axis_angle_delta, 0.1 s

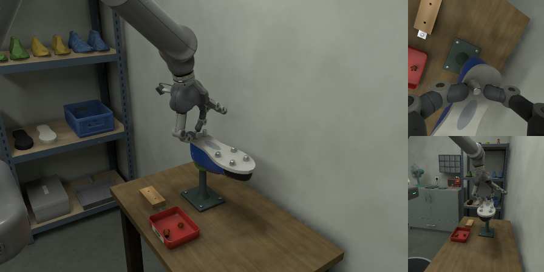R 651 112 232, 24 9 -97, 90 34 26, 19, tips 0 -22 158, 30 124 157, 0 20 160, -30 124 158. Camera 128 -649 644, 54 73 -41, 81 -59 0

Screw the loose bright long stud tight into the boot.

position: 0.0 0.0 -0.1; rotation: 0.01 0.03 1.00 19.2; thumb: 0.0 0.0 0.0; index: 0.0 0.0 0.1; middle: 0.0 0.1 0.0; ring: 0.0 0.2 -0.1
